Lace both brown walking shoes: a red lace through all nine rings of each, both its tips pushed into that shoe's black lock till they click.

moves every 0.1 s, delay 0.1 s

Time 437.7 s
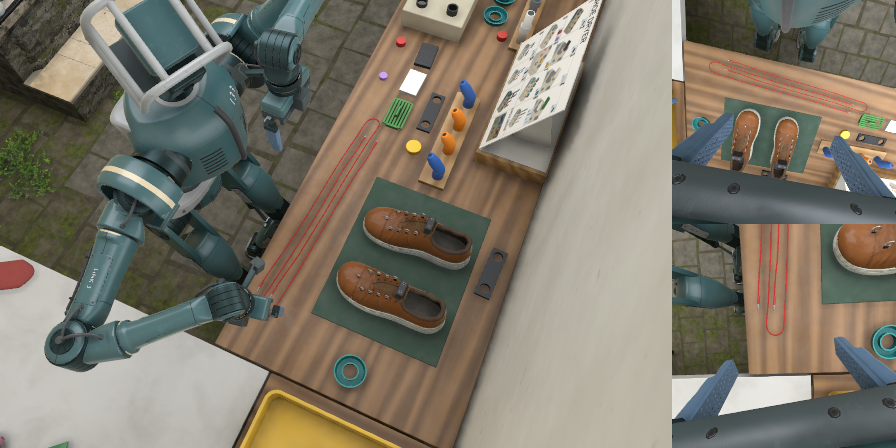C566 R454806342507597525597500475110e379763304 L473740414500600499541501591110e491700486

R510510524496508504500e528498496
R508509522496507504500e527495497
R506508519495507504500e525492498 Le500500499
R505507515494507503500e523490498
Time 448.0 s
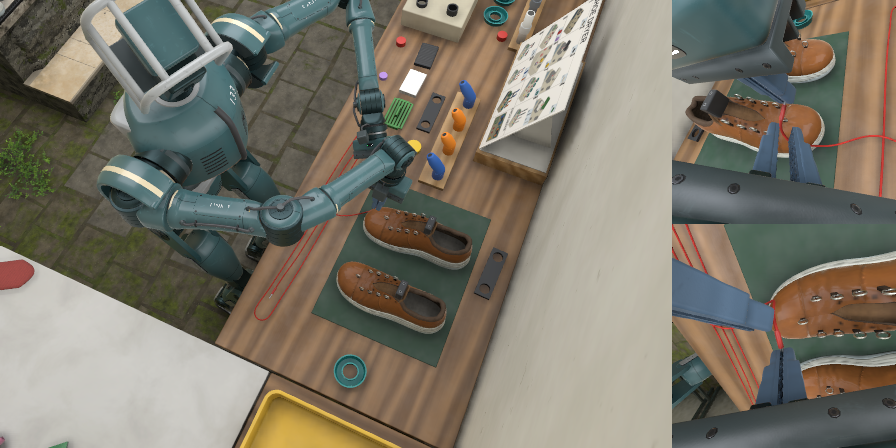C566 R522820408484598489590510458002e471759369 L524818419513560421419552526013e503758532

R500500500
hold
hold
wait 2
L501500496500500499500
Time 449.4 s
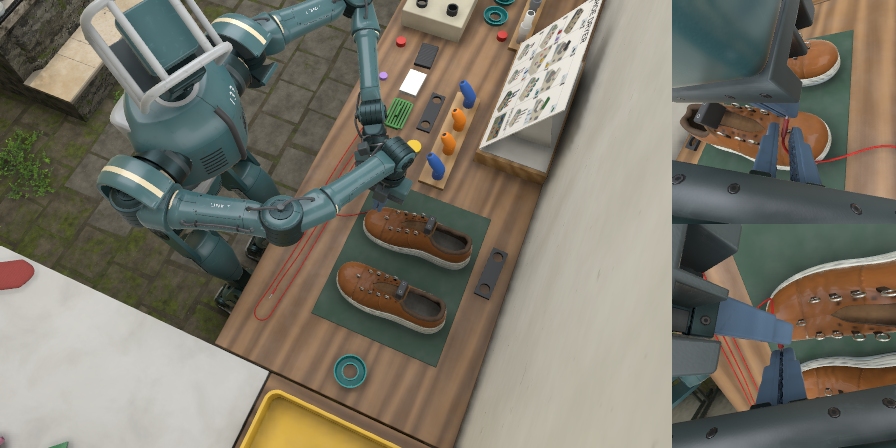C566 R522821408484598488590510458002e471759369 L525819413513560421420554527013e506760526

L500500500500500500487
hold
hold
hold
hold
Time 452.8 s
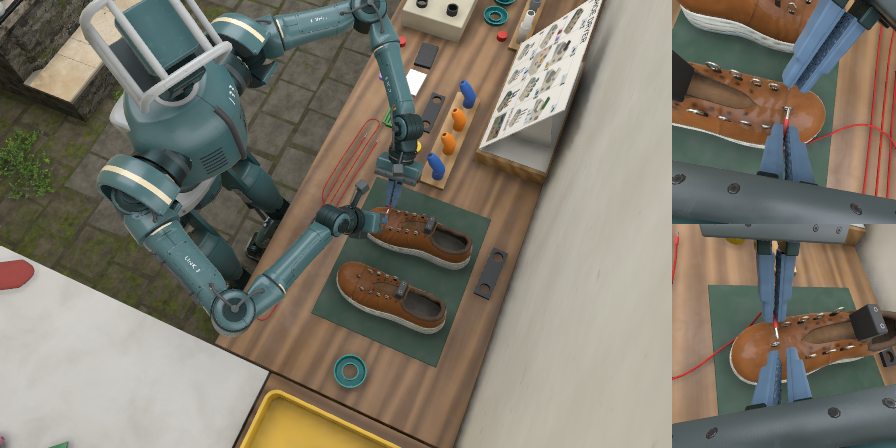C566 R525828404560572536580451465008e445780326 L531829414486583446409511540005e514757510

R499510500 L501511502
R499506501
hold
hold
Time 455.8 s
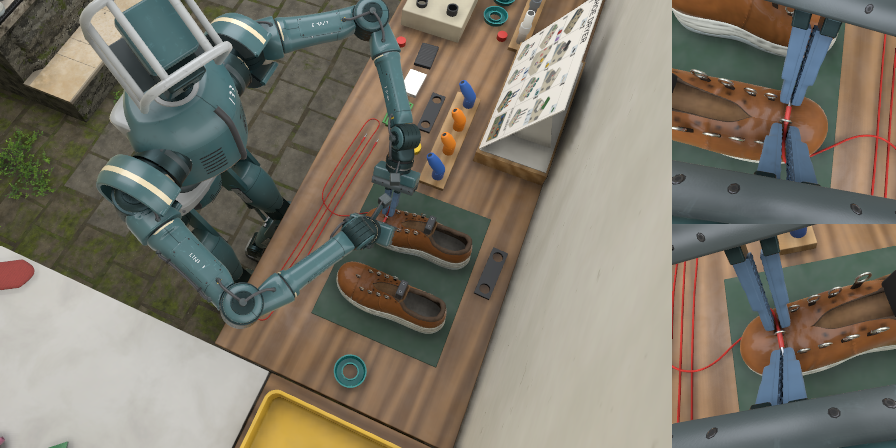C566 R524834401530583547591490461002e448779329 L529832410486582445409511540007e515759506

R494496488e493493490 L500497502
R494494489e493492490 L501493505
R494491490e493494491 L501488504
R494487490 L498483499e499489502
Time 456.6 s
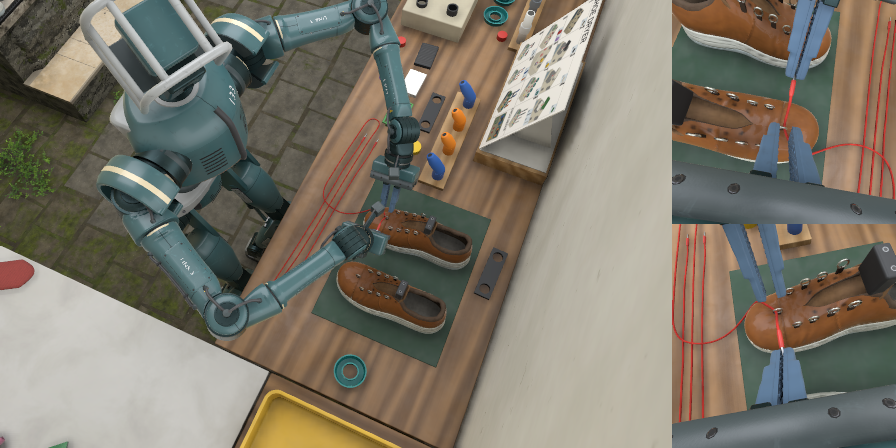C566 R520827393530583547591490460002e444775323 L527823407486582445409511540012e516753504

R500498500 L489495477
L495497488
hold
hold
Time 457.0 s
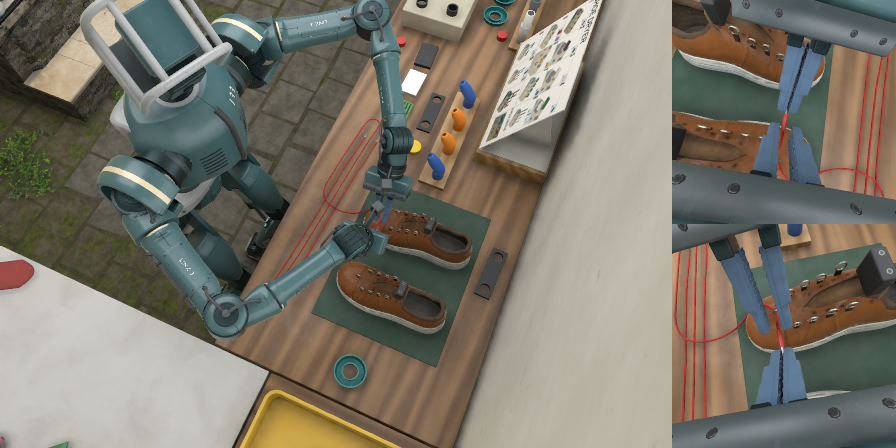C566 R520826394530583547591490461002e444774323 L523821400486583445409511540012e517751499

hold
L499504498499500501500
L498507497498500501500
L498507496
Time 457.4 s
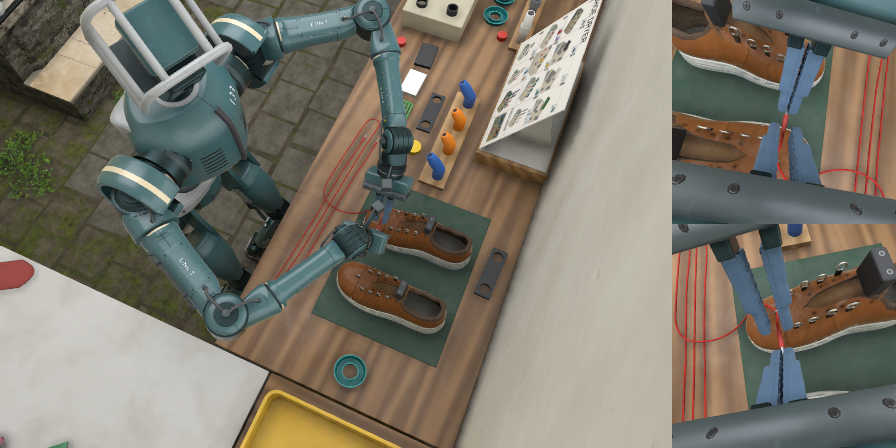C566 R520826393530583547591490460002e444774323 L523822399485582445409511540012e517752499

L499506495
hold
hold
hold
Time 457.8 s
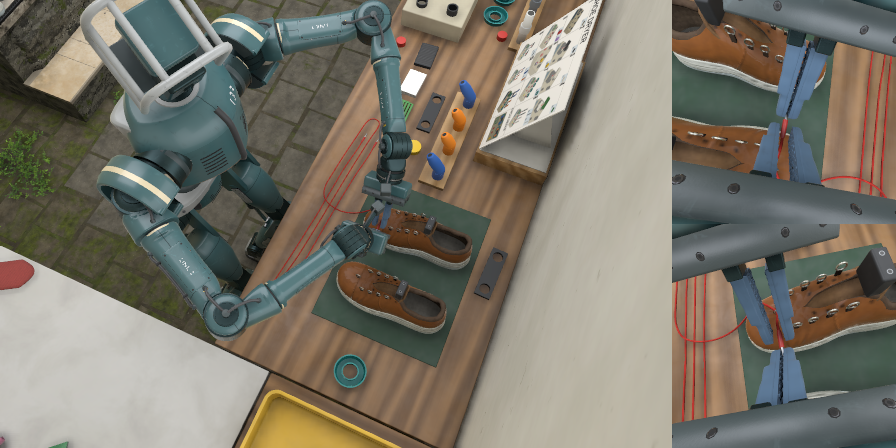C566 R520826393530583547591490460002e444774323 L523824398485581444409511540012e517753498

L500500500500500500488
hold
hold
hold
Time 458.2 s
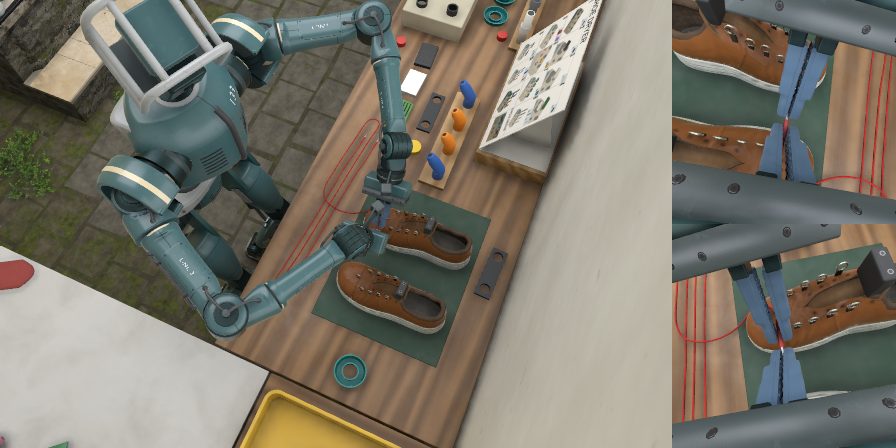C566 R520826394529583547591490461002e444774323 L523824398485581444409511540005e517753498

hold
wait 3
R500500500499500500510
R500500500499500500507
R500500500500500500500
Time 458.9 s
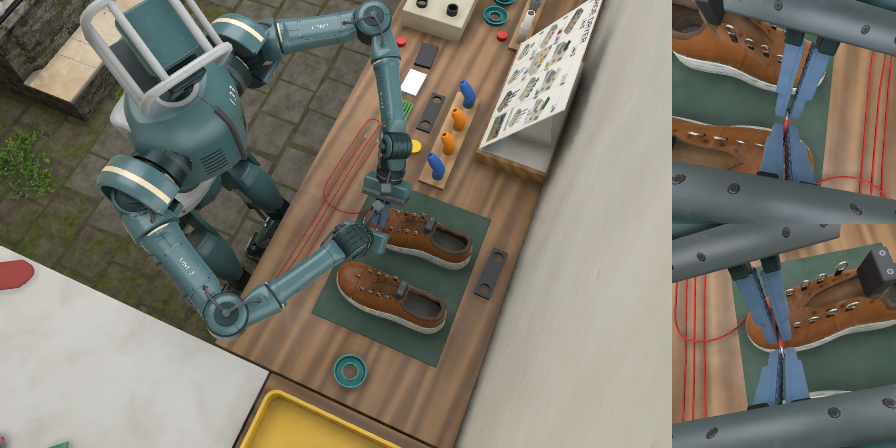C566 R520826393529583547591490461008e444774323 L523825398485581444409511540005e517753498

hold
R498497497
R495492491
R495491490500501498500 L501500501
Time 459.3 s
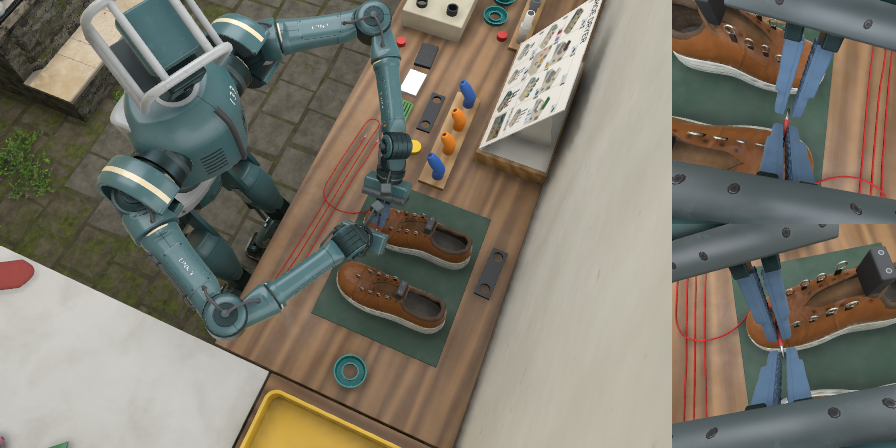C566 R519825392530583547591490461008e442774322 L523825398485581444409511540005e517753498

R499496495501501495500 L503500502501500498500
R503501501501501489500 L506500504504500496500
R505503503501501484500 L508500507506501493500
R506504504501502480500 L510500508507501492500
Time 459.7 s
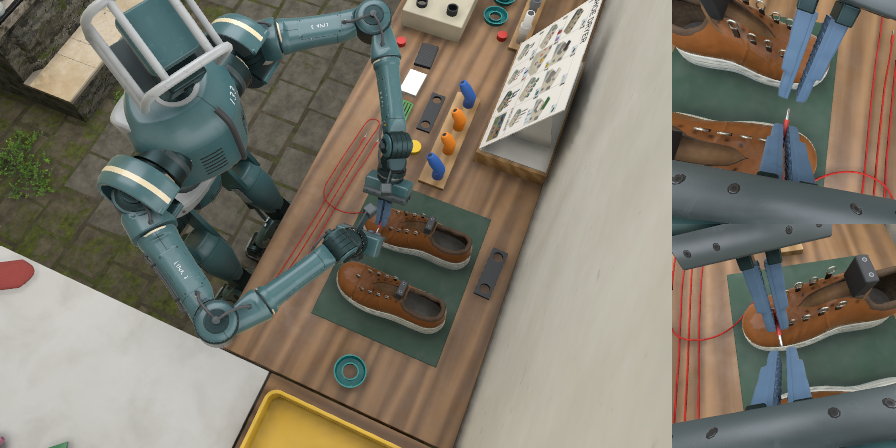C566 R520824391545575547587473459008e438775319 L526825400491586449410515542005e517751497

R508504505501503479500 L510500508507501492500
R508506506500503479500 L511500509507500492500
R508506506500503479500 L512501510507500492500
R508506506500503481500 L511502509506501493500
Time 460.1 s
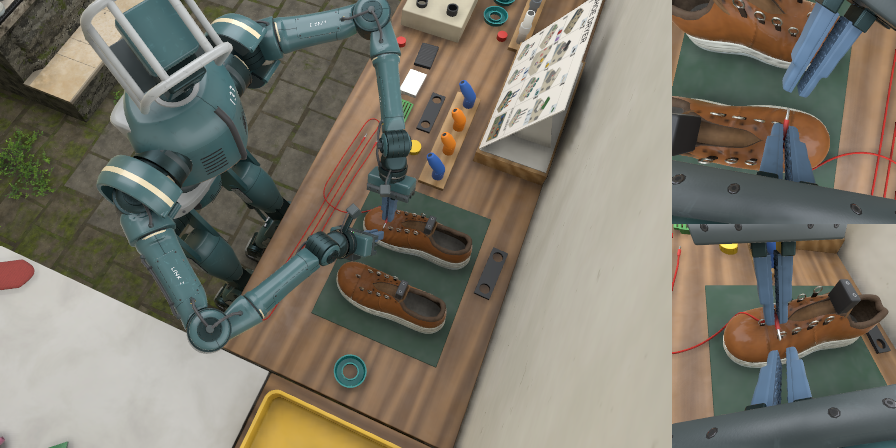C566 R524827394568557546573449455008e432784318 L530825404501591458413521544005e517745495

R507507505499502486500 L510502508505501495500
R507509504499501492500 L509506507503500497500
R506512503 L507510505
R504510502500501499500 L504511503
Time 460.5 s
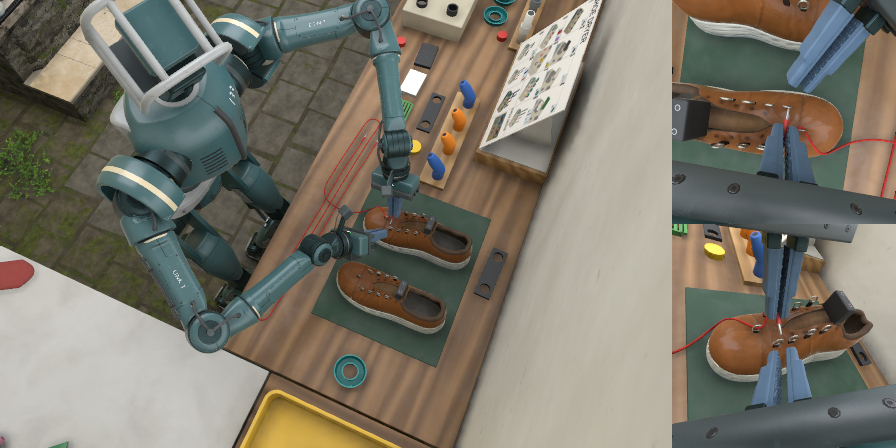C566 R526830396574550544567441454008e430794321 L533827406504592461414523545005e517745494

R501505501
L500501501
R500500500
hold
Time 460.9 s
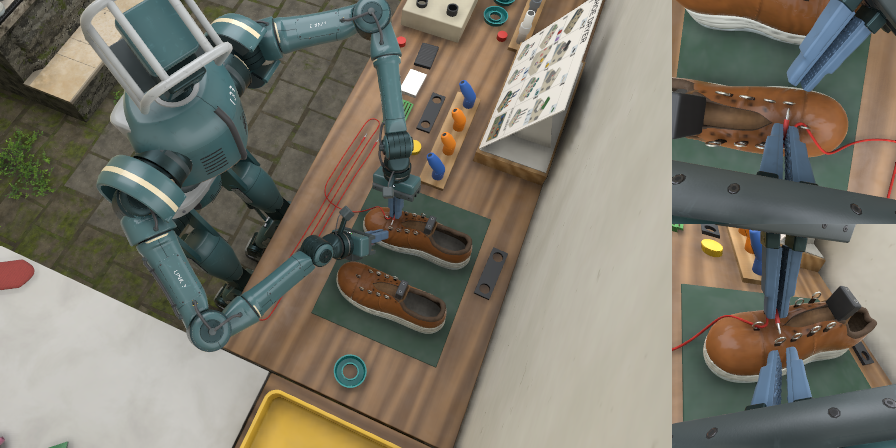C566 R526832396575550544566441454008e430795322 L534829407504592461414523545005e517746494

R501501501502498504500 L500500499
R502502501505496511500 L500502498501500500500e500496494
R503501501506496515500 L499503496e500496493
R503501501506496514500 L499503495e500498494
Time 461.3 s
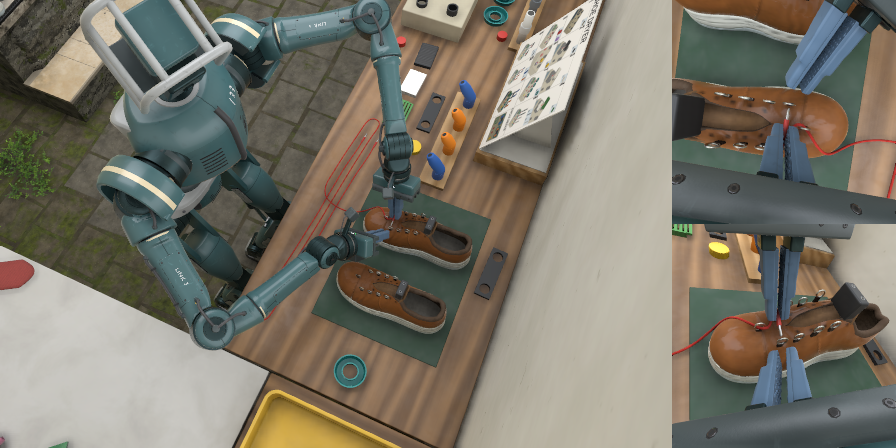C566 R527832396566557550575453454008e435786321 L534830406504592462414522545005e517745492

R503502502506496513500 L498503495e501502494
R503503502507496512500 L498502494
R504503503507496510500 L497502493
R503505504507496508500e506507507 L496502492
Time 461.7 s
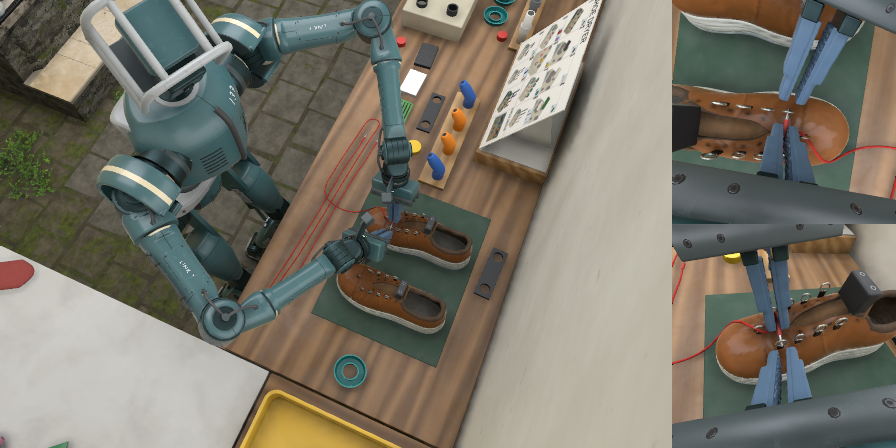C566 R529834397552562558584471455008e441780322 L533831403504592462414522545005e517746490

R502504503506497506500e504508506 L497502494
L499501497
R500500501
hold
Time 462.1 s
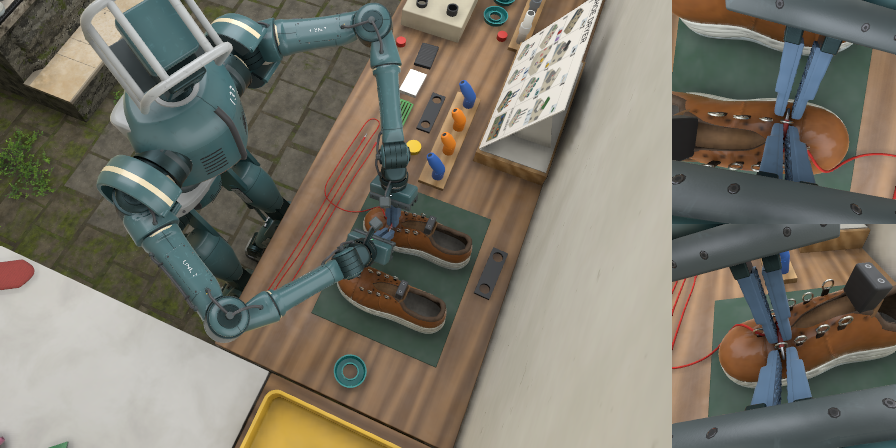C566 R529835398548561563587478456008e442782324 L532831402504592462414522545005e517746488

hold
hold
R500500500500500500492
hold
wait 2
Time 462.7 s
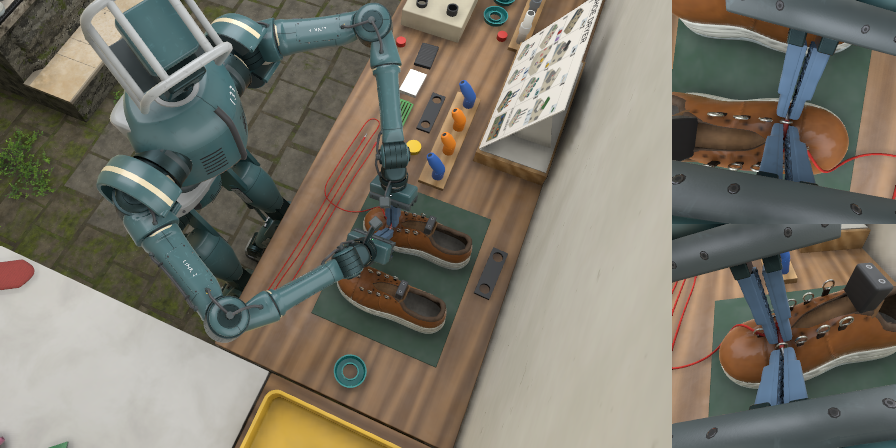C566 R529835398548561563587478456002e442782324 L532831402504592462414522545005e517746488

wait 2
L500500500500500499510
L500500500500500499504
R499501497499500500500 L500500500500500500500
R497501492497501501500
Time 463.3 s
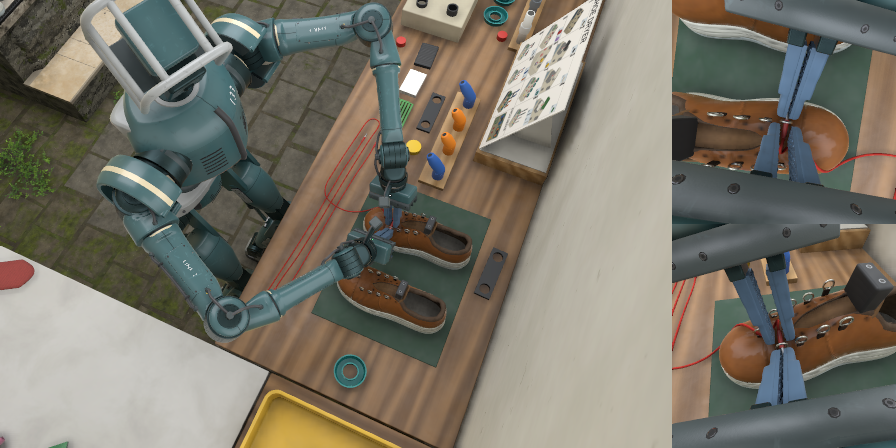C566 R529835398548561563587478456002e442782324 L532831402505592462414523545007e517746488

R495501489494502503500
R493500489492502505500
R493498489490502506500
R493497488489502506500
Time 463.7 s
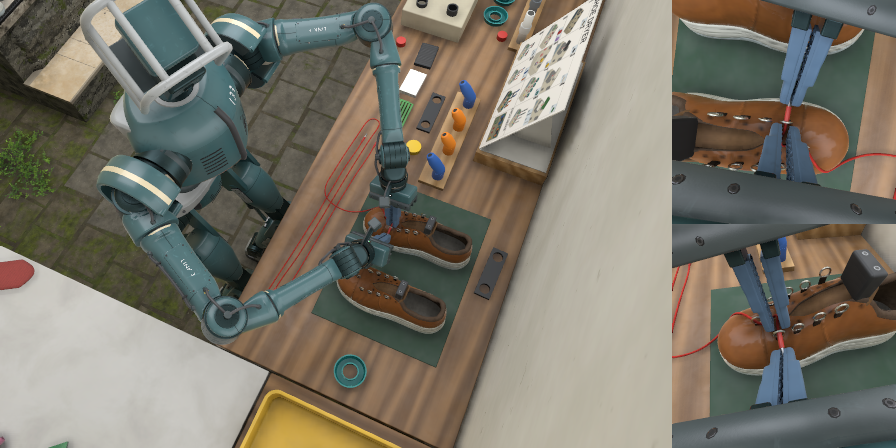C566 R527835393546569556587478456002e442774322 L532831402504592462414523545007e517746488

R493496488490502505500 L499497501
R492495489492502504500 L499492503
R492492489494502503500 L498487502498500501500
R492489490496501502500 L496485498493502504500
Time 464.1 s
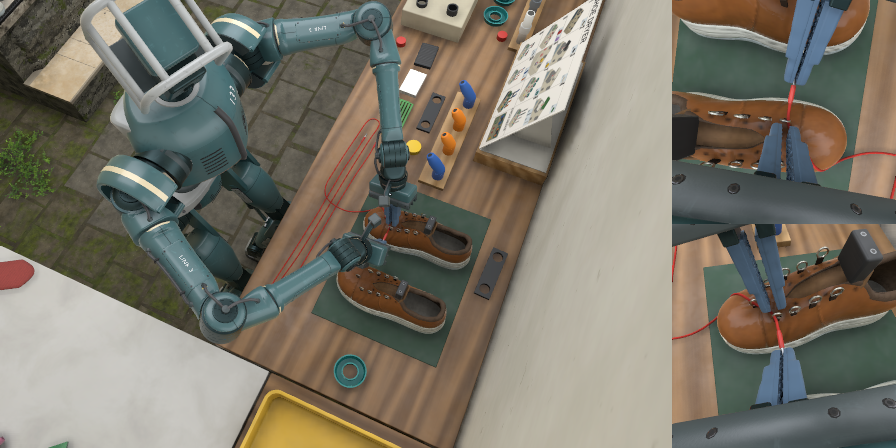C566 R524833388542579544587478456002e442767321 L532829402504592462414523545007e517745490

R493488492497501502500 L492487492490503505505
R495490496 L490490486489503506500
R497493497 L487493480489503506500
R498496498 L485496475491502505500
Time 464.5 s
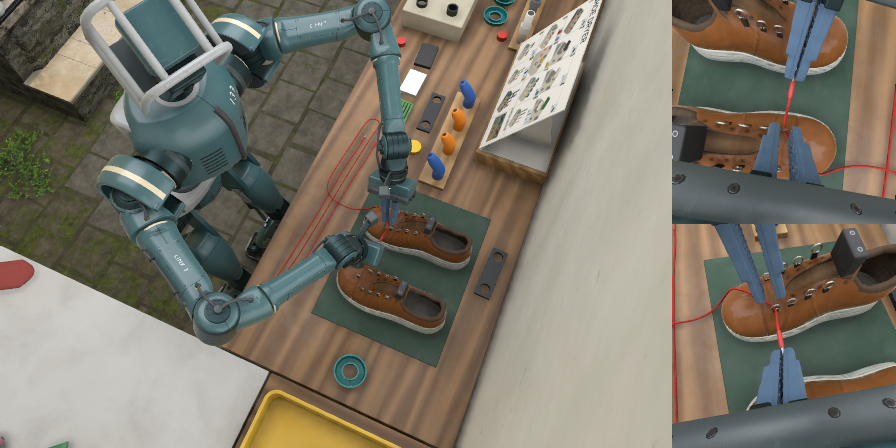C566 R521828385541582540587478456002e441764319 L528824398496586449414523545012e517749495

L487497478494501503500
R500499500 L494498488497501502500
L499500497
hold
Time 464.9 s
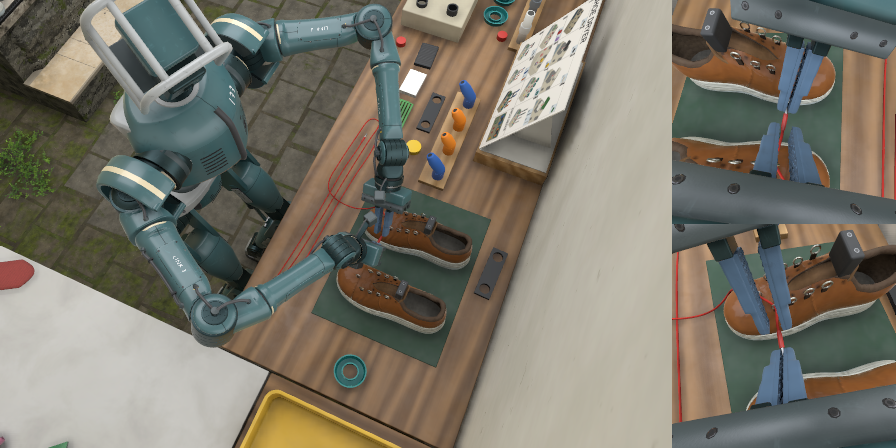C566 R521828385541582541587478456002e440763318 L524822391491582443414522545012e518752492

hold
hold
L499503498497500501500
L499506496495501502500
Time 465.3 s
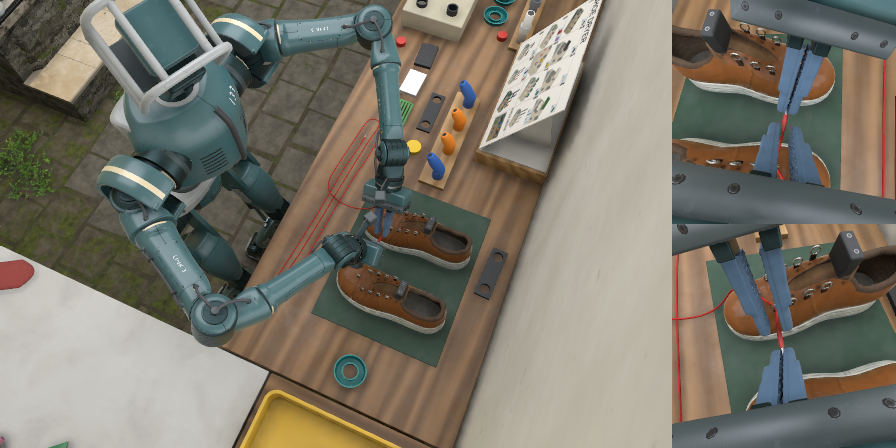C566 R521827385541582541587478456002e440763318 L524823390490580441414523545012e518753492

L500508496496501502500
L500506496
L500503497
hold
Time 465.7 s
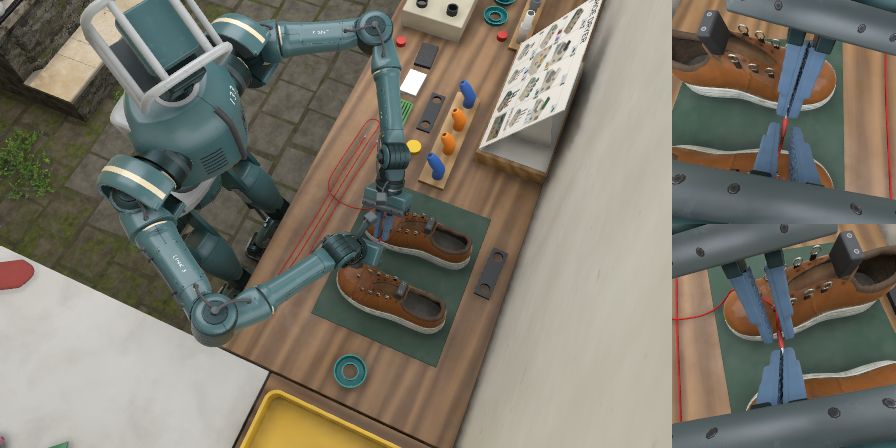C566 R521828385541582541587478456002e440763318 L524825389489578439414523545012e518756492

L500501500
L499501500500500500488
hold
hold
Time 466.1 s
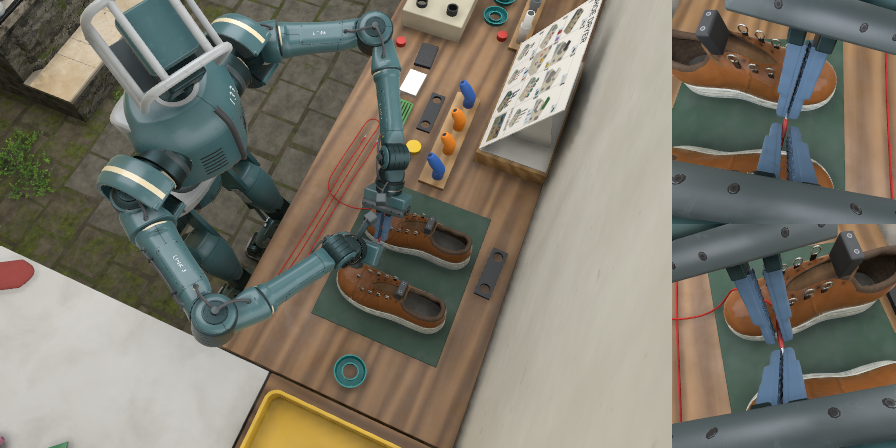C566 R521828385541582541587478456002e440763318 L524826389489578439414523545005e518756492

hold
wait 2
R500500500500500499510
R500500500500500499507
R500500500500500500500
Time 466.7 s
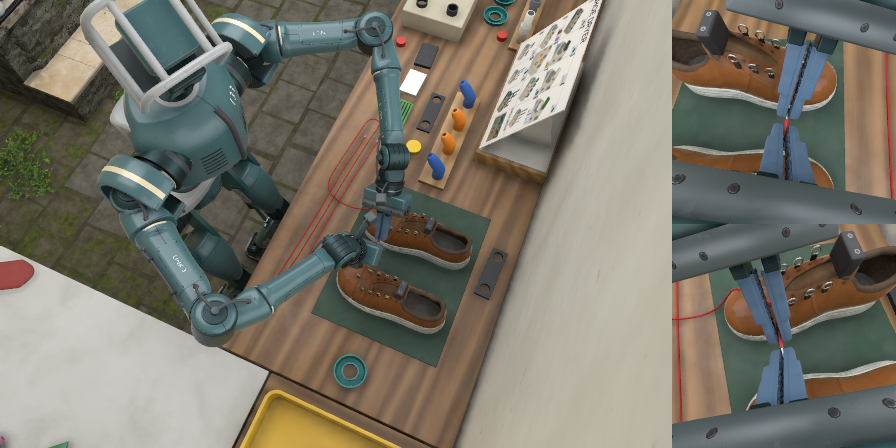C566 R521827385542581541587478456012e440764318 L524826389489578439414523545005e518756492

hold
R498497497
R493491492
R493490490 L502494502500499500500
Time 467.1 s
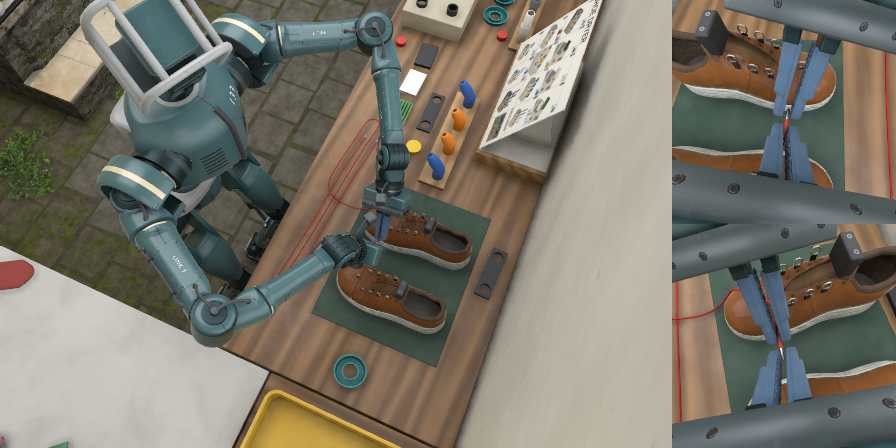C566 R520826383541581541587478456008e438763317 L524826389489578439414523545005e518756492

R496495494 L504485504
L507472508500498500500
L509458513501496500500e495475518
L511448516501496500500e493471520
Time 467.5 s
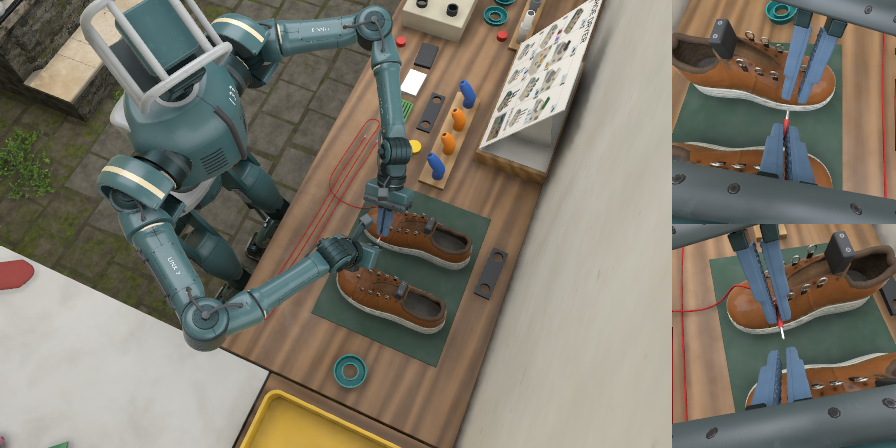C566 R519825382541581541587478456008e437762316 L526814393491578439412523542005e517750497

L512444516500497499500e492474520
L512444516499497499500e491478520
L511446516499498497500
L510446515497499495500
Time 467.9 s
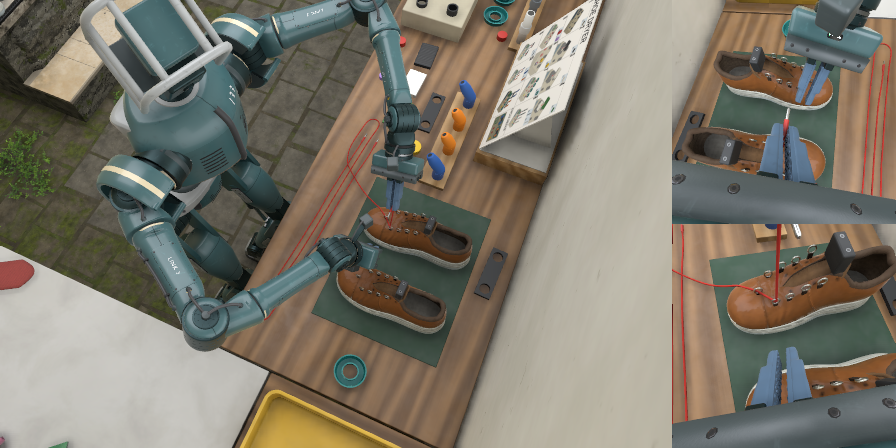C566 R519825382541581541587478456008e437762316 L531790400496578438411525538005e513740506

L510445514495499494500
L510443515493500493500
L511442516492500491500e487488522
L511442516491499491500e487489520
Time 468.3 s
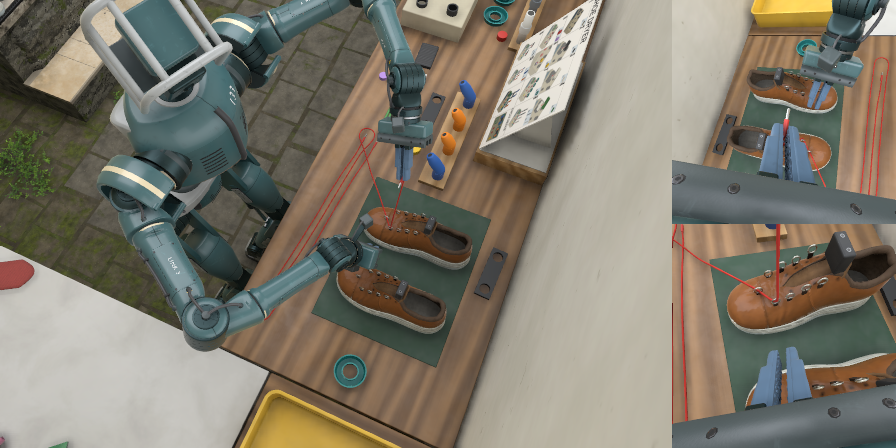C566 R519825382541581541587478456008e437762316 L535766407504572431414539534005e508735515

L511442517490499491500e488493519
L513443518490499492500e489496518
L514445520490499492500e490497515
L516447523490498493500
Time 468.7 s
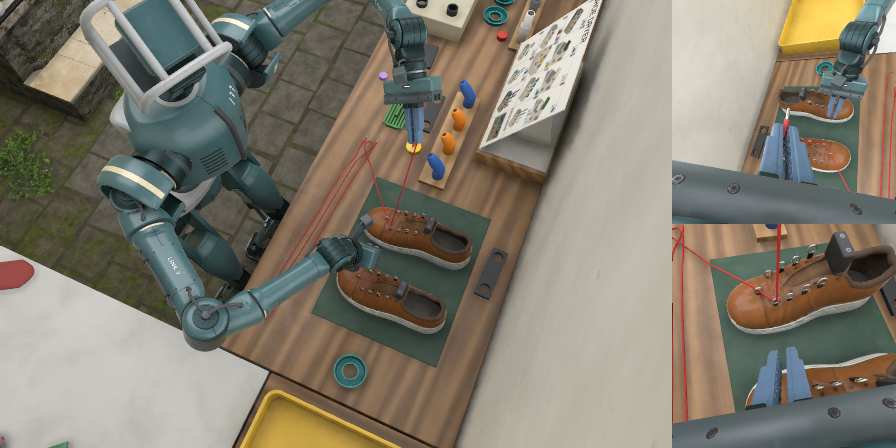C566 R519825382541581541587478456008e437762316 L541741415514560421420553526005e503732523

L518449527489497494500
L521451531488497494500
L522452532487497494500
L519454528488498495500
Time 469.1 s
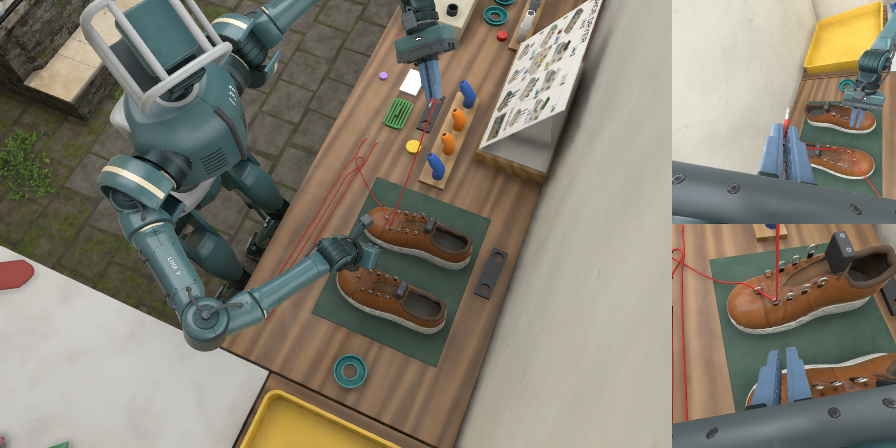C566 R519825382541581541587478456008e437762316 L549720427522543413424564513005e500734529

L514455521491498496500e496494502
R500500500 L508458511493498497500e497489497
L503460503495498498500
L500478501499499500500
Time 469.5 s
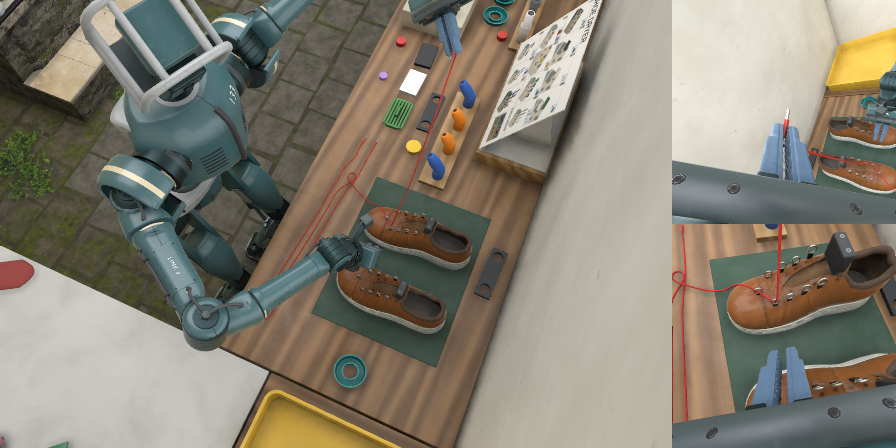C566 R519825382541581541587478456008e437762316 L553701434526532409427568503005e499730527

L496506502504501501500
L494531504507502502500
L493545505507502503500
L491552505506502503500
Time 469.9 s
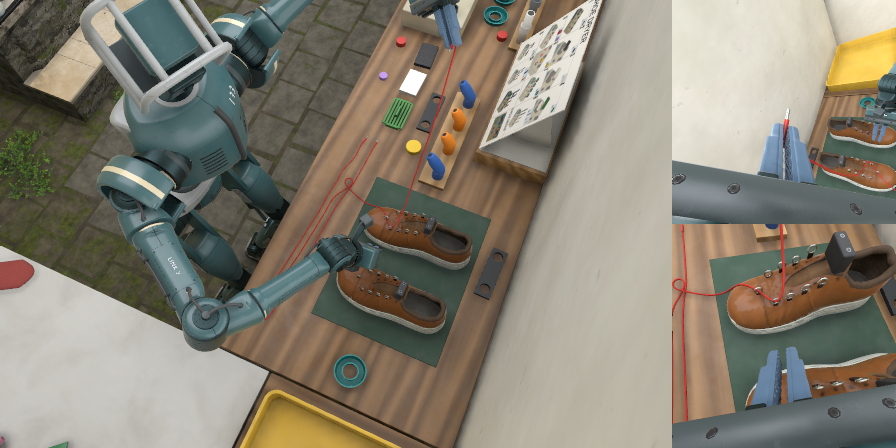C566 R519825382541581541587478456008e437762316 L551708435524539411426566509005e498733530

L490557505505502503500e492520520
L490559505505502503500
L490560505504501504500
L492561504503501504500
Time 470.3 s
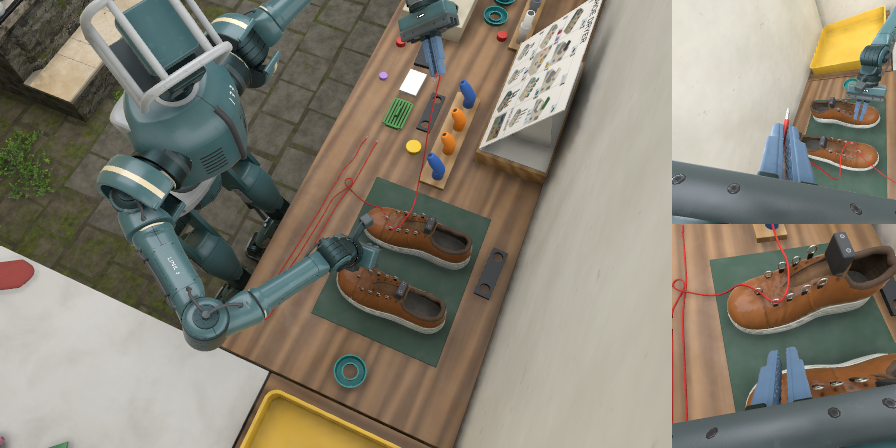C566 R519824382541581541587478456008e437762316 L547732437520546414423562515005e495742538

L495560502503501504500
L497560500503502504500
L498560498502502504500
L499561497502501504500e499510502
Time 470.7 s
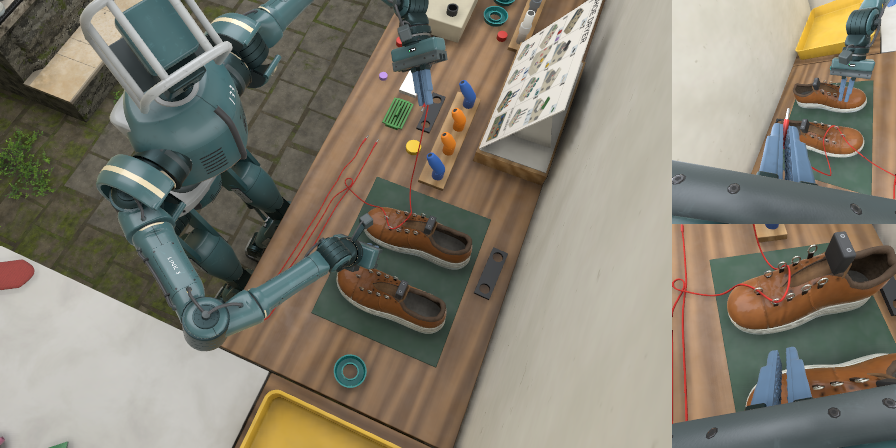C566 R519825382541581541587478456008e437762316 L545762437515551415420556519005e493751542

L499560496502501504500
L499559494502501504500
L499561493502501505500
L499559491502501504500
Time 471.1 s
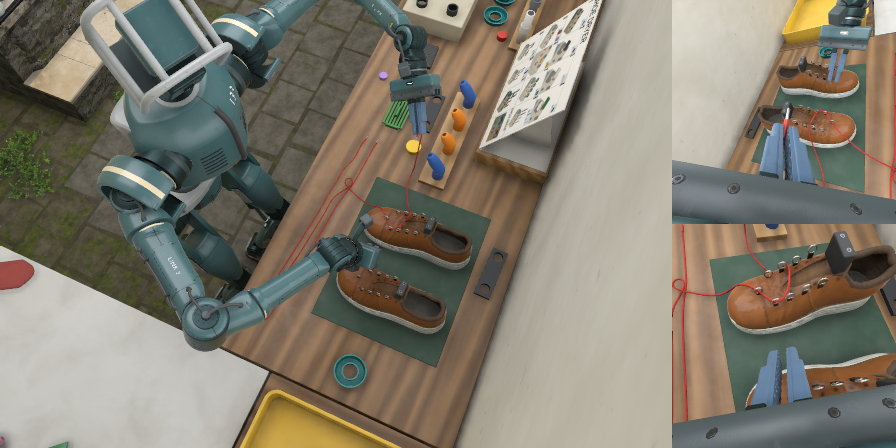C566 R519825382541581541587478456008e437762316 L545785435511554416417551522005e495755541

L500558489502501504500
L503557486502501504500e517512481
L507556481501501503500e520514476
R501500501 L508547479501501503500
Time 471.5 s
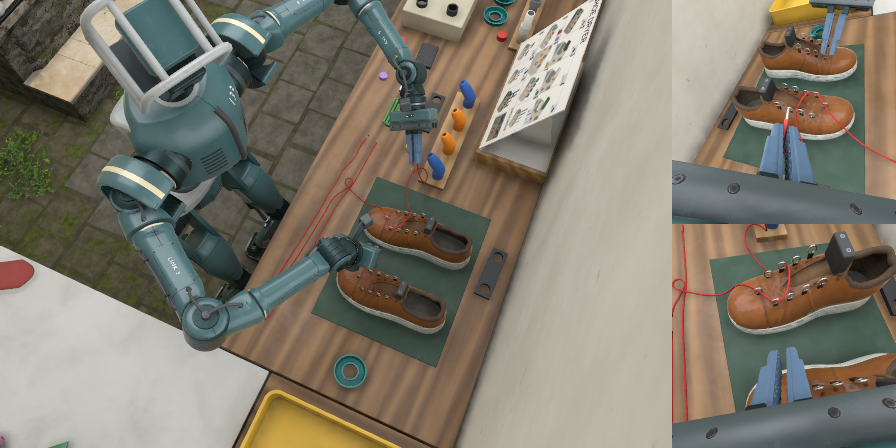C566 R519824382542581541587478456008e437762316 L546810429506556417414545524005e502761533

R502500502499499499500 L505536481502501503500
R506499509495498495500 L502522485502501503500
R513500517490497490500 L499512489502500503500
R518500524486496486500 L498506493501500503500
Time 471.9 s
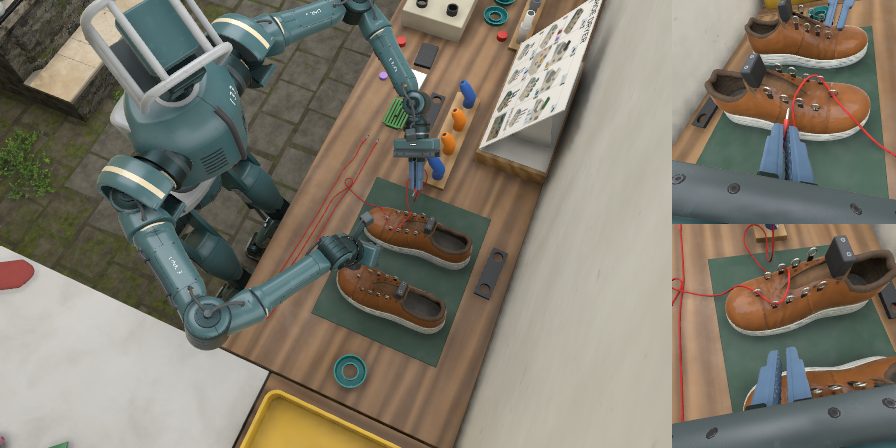C566 R521824385545581538587471459008e441761319 L548823421502558419413541527005e507766524

R521498528484495485500 L497504495501501503500
R522498530482495485500 L496504495501501503500
R523498530481496486500e532497533 L496504496501501502500
R521498528483497488500 L496505496501501502500
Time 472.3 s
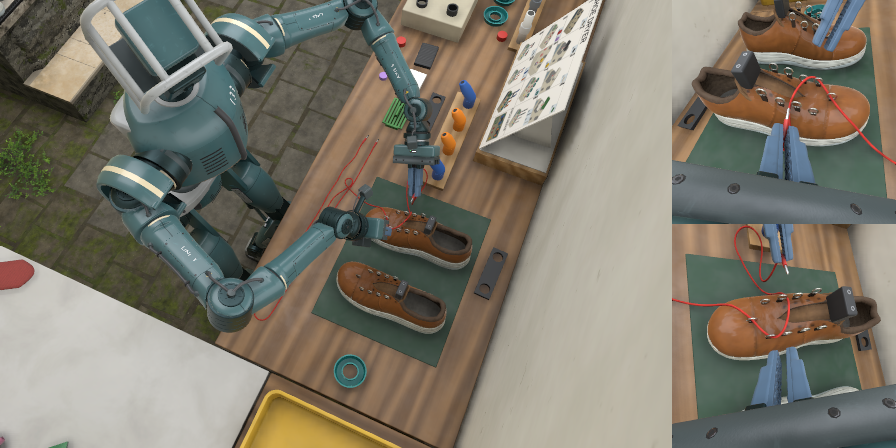C566 R530824397560577522580445476008e453760331 L546825419499559420411537528005e509766522

R518498525487497490500 L496506496
R513502518492498494500 L497509495
R507509511496499498500 L497512495
R504511505 L498511496
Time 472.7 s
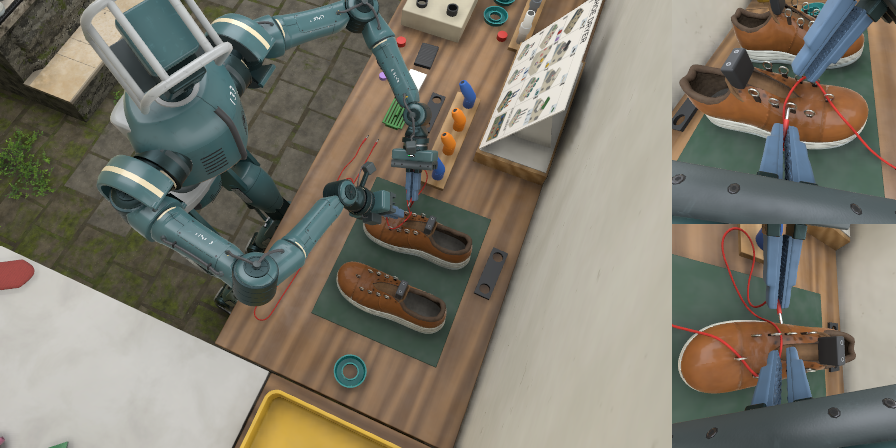C566 R537824406568572512573433489008e460761340 L545829417497560420411535529005e510768520

hold
hold
hold
hold
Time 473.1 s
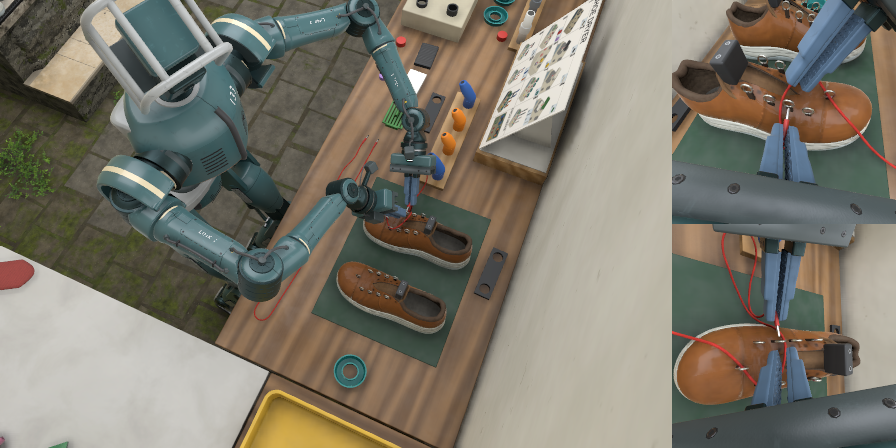C566 R537827407568572512573433489008e461762341 L545831416498560420411535529005e510769519

hold
R501502499503503506500 L500500498498501501500
R502503499506505513500 L500501496496501502500
R504503500506505515500 L499502495496501502500
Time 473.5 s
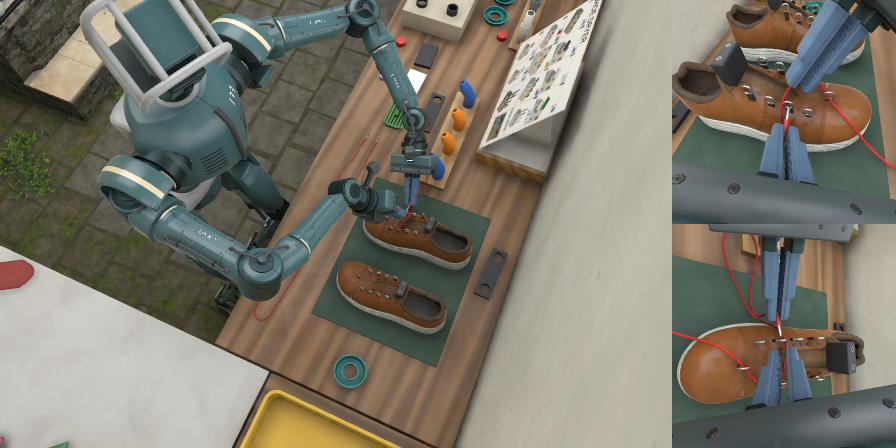C566 R537828407562578512579440484008e461761342 L545831415496558419411535529005e510771519

R503504501506504514500 L499500495497501501500
R502505501506503512500 L498499495
R503505500505503511500 L498499494
R503505500504503509500 L496498492
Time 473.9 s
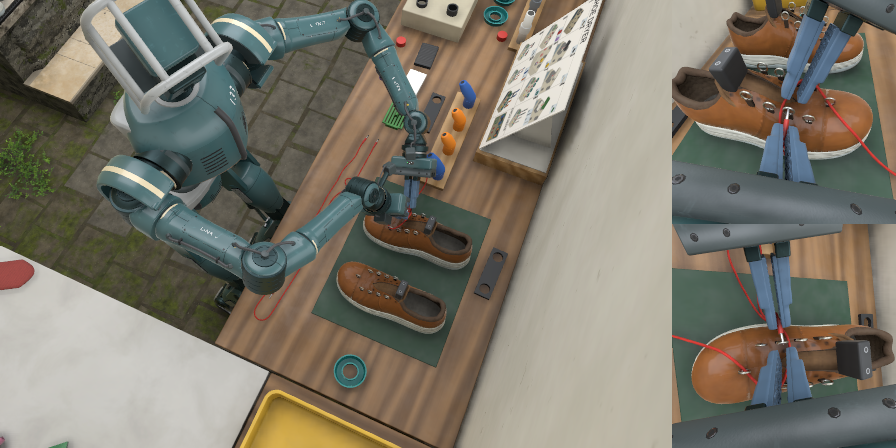C566 R539829407547587516587458475008e463762346 L544831413495556417411535529005e510772518

R503505501504503508500 L496497492
Re502501505
hold
R500501500500500500500 L500500500
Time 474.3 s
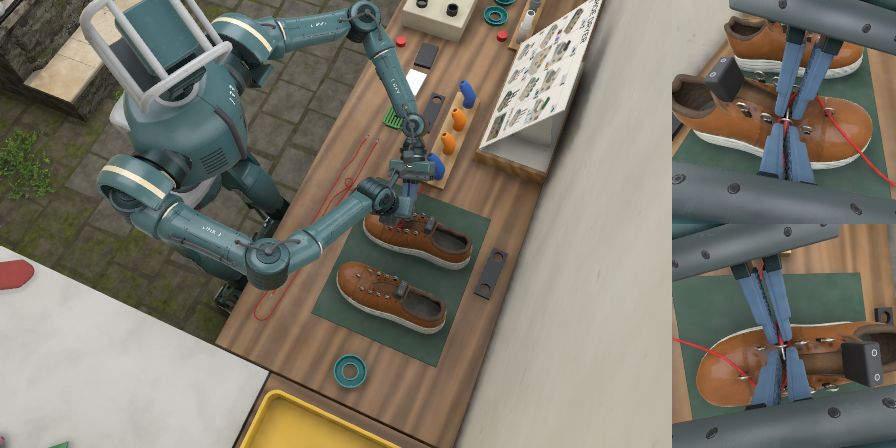C566 R540830407541590518589465471008e464763348 L543830411495556417411535529005e510771517

hold
hold
R500499499500500500492
hold
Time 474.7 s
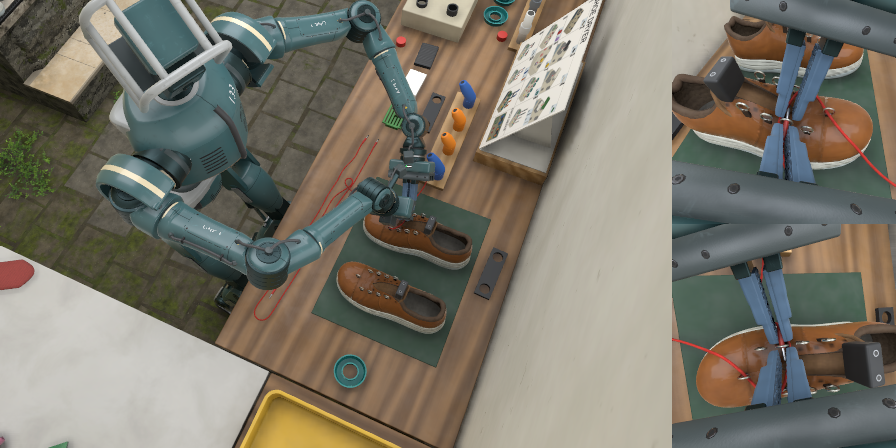C566 R540831407541590518589465471003e464763348 L543830411495556417411535529005e510771517

hold
hold
R500500500
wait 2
L500500500500500501510
L500500500500500501505
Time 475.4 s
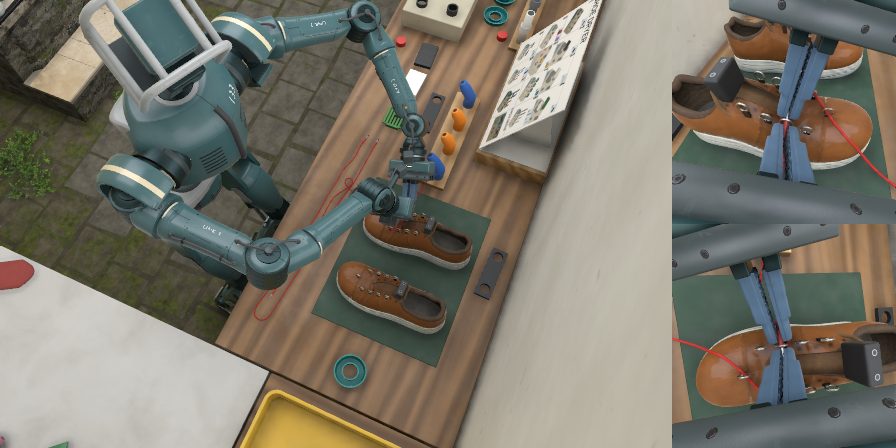C566 R540831407541590518589465471002e464763348 L543830411494556417411534529005e510771517

L500500500500500500500
hold
R499499497499500500500
R497497492497501501500
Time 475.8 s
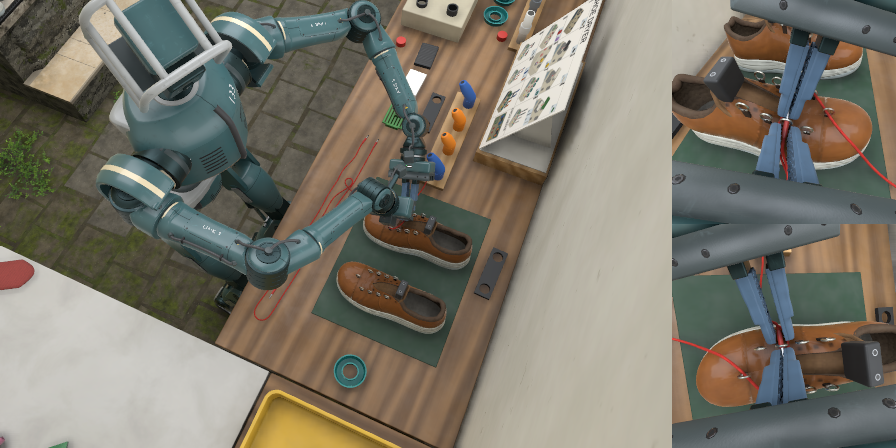C566 R540831407540590518589465471002e464763347 L543830411494556417411534529009e510771517

R495495489496502501500
R493494489495502501500
R493493490496501502500
R493491490 L500500501
